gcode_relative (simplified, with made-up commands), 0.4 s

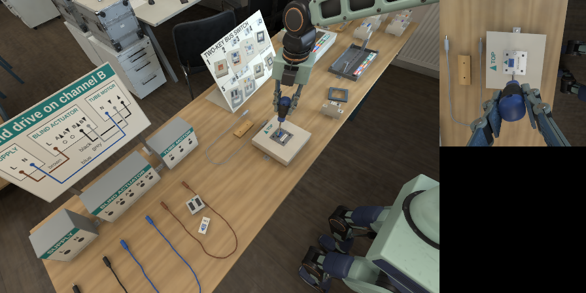R 501 -37 239, 1 0 -100, -95 -32 -1, 31. Base. Camera 284 413 743, 45 -34 -83, -72 -68 -12

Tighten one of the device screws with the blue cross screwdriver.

G91 G1 X0.8 Y-0.5 Z6.4 A0.1 B0.0 C50.4 S25.2
